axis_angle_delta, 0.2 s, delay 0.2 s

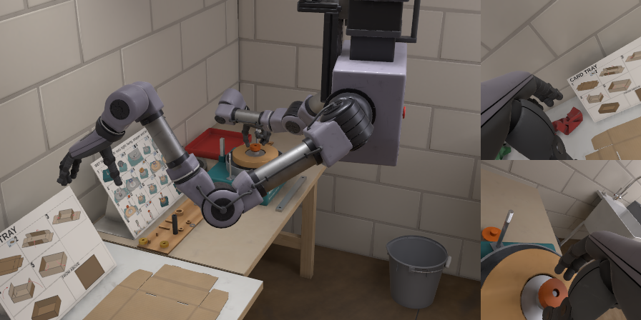R 440 -611 184, 0 0 -100, -80 -60 0, 46, tips 15 16 124, 23 77 125, 5 77 125, -11 40 66, -27 37 59. L 593 425 527, 0 0 -100, -100 0 0, 96, tips 15 12 123, 26 -105 124, 5 -106 125, -16 -106 122, -40 -102 103. Base. Camera -55 1637 1202, 22 -88 -43, -97 -23 -1

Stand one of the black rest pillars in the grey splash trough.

right position: 0.3 0.3 1.7; rotation: 0.00 0.00 1.00 7.9; gripper: 4.6; thumb: 0.0 0.0 0.0; index: 0.0 0.0 0.0; middle: 0.0 0.0 -0.1; ring: 0.0 0.0 0.0; little: 0.0 0.0 0.0
base: 0.0 0.0 0.0
